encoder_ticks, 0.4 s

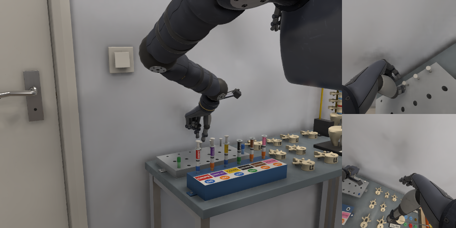R joints 91 50 -63 113 69 -96 57, 530 -205 438, 0 0 -100, 100 0 0, 96, tips 15 -12 123, 21 106 124, 4 106 125, -13 107 122, -28 104 102. L joints 69 11 -101 65 32 -60 89, 655 40 53, 6 1 -100, -98 -17 -6, 11, tips 15 -28 124, 15 -66 125, 6 -44 74, -10 -40 66, -22 -39 60. Torso joints 750. Camera -328 466 367, 93 -30 -21, -31 -95 -2
3088,2622,1326,3339,2834,950,2692,96,15,-12,123,21,106,124,4,106,125,-13,107,122,-28,104,102,2828,2176,901,2791,2412,1369,3059,11,15,-28,124,15,-66,125,6,-44,74,-10,-40,66,-22,-39,60,750

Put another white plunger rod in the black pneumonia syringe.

3088,2622,1326,3339,2834,950,2693,96,15,-12,123,21,106,124,4,106,125,-13,107,122,-28,104,102,2800,2161,898,2752,2390,1394,3065,8,15,-32,124,15,-63,125,6,-43,74,-10,-41,65,-21,-39,59,750
